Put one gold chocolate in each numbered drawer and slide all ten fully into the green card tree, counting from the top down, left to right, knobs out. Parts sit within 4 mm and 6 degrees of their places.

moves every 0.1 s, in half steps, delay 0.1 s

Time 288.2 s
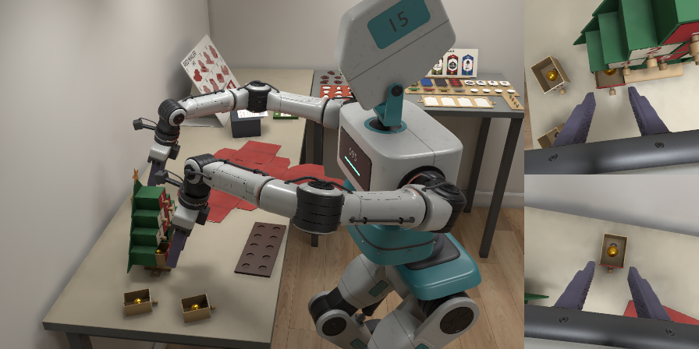C531 R411699572466594504512500599056e491645617 L441698489466594505515500599056e522629438

L504510463
L495510471500500500500
L491504484
L492500493
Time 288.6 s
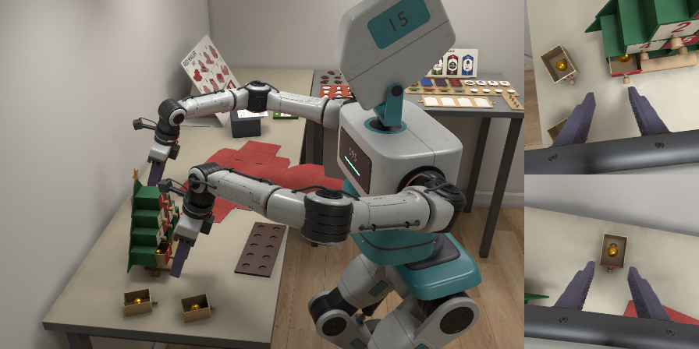C531 R411699572466594504512500599056e491645617 L443700483466594505515500599056e524631432

L494500500
L493500502
L491500501
L491500501
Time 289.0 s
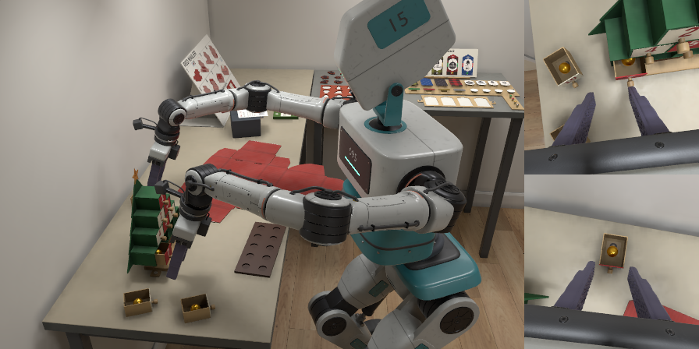C531 R411699572466594504512500599056e491645617 L441700482466594505515500599056e524631433

L489500502
L486500504
L486500504
L485500501
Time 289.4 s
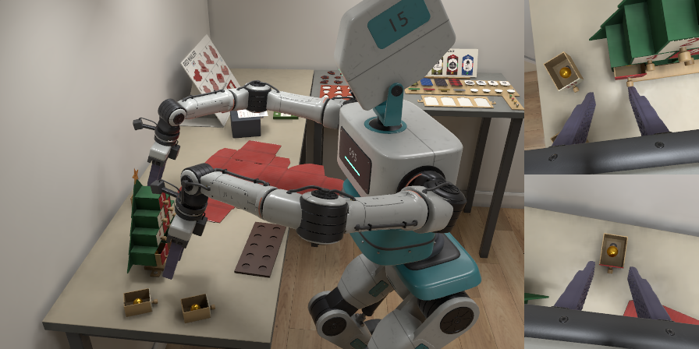C531 R411699572466594504512500599056e491645617 L439700482466594505515500599056e522632435

L487500502
L489500502
L491500501
L494500500
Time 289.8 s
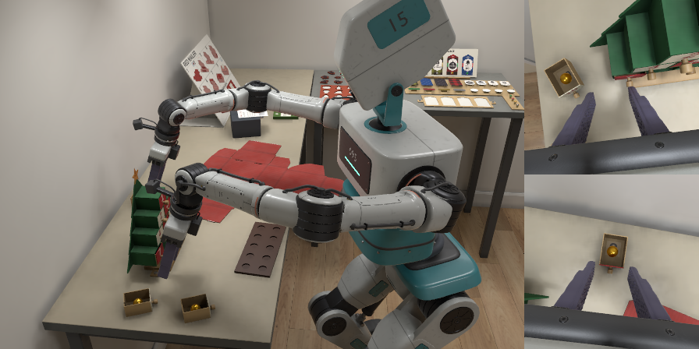C531 R411699572466594504512500599056e491645617 L436700483466594505515500599056e521633437

hold
L509496499
L520492498
L523492495500498500500e514482484
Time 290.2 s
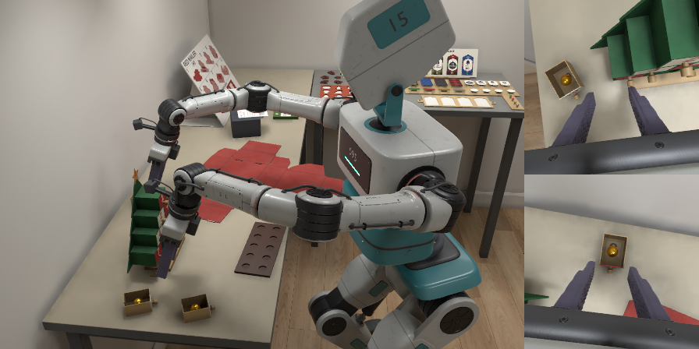C531 R411699572466594504512500599056e491645617 L436700483466594505515500599056e521633437

L521492488500494500500
L530490479500488500500
L545486467500482500500
L560486453501474498500
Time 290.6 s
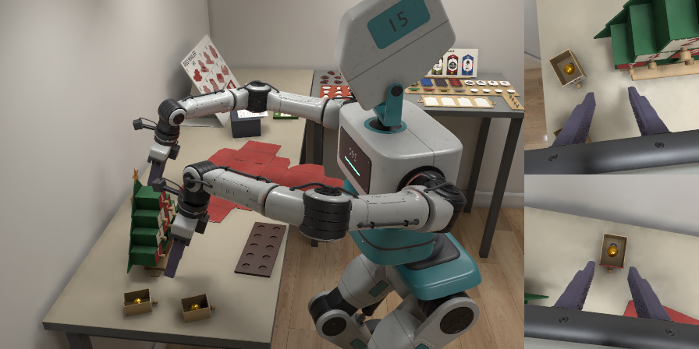C531 R411699572466594504512500599056e491645617 L441698480466594503510500600056e525629433

L570488441501470498500
L576494437500468500500e554478446
L574498438498468499500e555480451
L560504448499474497500e543492462
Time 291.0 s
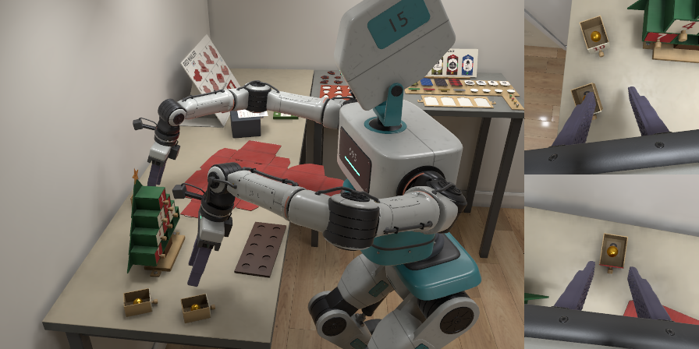C531 R411699572466594504512500599056e491645617 L456695468465594496488500599056e535625421

L541512461501480498500e528500474
L518518477501488498500
L504520489
L497516497
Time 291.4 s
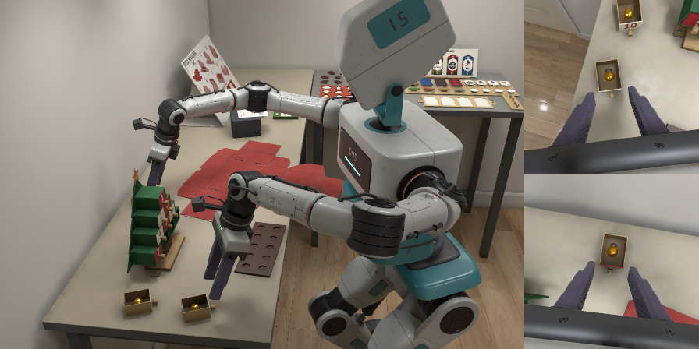C531 R411699572466594504512500599056e491645617 L466697460467594491473500596056e542624414

hold
hold
hold
L496510499
L492522499
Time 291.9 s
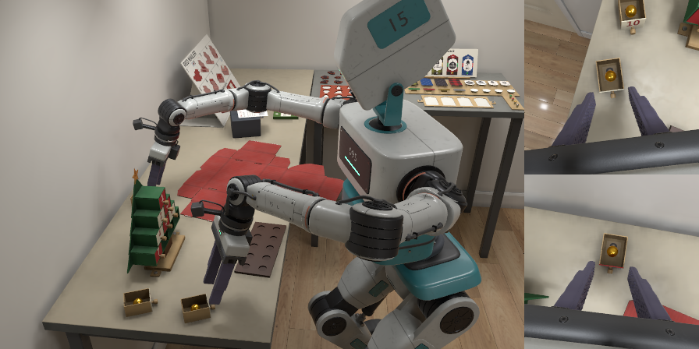C531 R411699572466594504512500599056e491645617 L465699459467594491473500596056e542625414

L486538497
L482546496500502500497
L486540497
L491528497
